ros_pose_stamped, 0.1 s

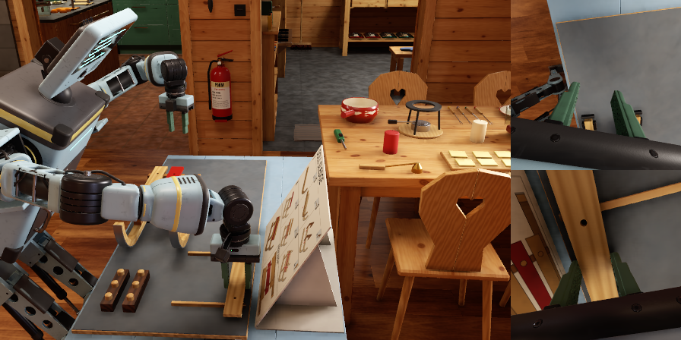R 641 -345 32, 0 0 -100, -100 2 0, 39. L 382 326 168, 0 -1 -100, 94 -34 0, 44. Base. Camera 746 -1314 777, -5 91 -42, 100 5 -1
right_pose: {position: {x: 0.6408, y: -0.3452, z: 0.0317}, orientation: {x: -0.700, y: 0.714, z: 0.000, w: 0.001}}
right_gripper: {position: 0.0391}
left_pose: {position: {x: 0.3821, y: 0.3260, z: 0.1681}, orientation: {x: 0.820, y: 0.572, z: -0.004, w: 0.002}}
left_gripper: {position: 0.0436}
base: {forward: 0.0000, left: 0.0000, turn_left: 0.000}

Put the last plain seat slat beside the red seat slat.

right_pose: {position: {x: 0.6389, y: -0.3401, z: 0.0547}, orientation: {x: -0.700, y: 0.714, z: 0.000, w: 0.001}}
right_gripper: {position: 0.0000}
left_pose: {position: {x: 0.3821, y: 0.3261, z: 0.1681}, orientation: {x: 0.820, y: 0.572, z: -0.004, w: 0.002}}
base: {forward: -0.0001, left: -0.0001, turn_left: 0.000}
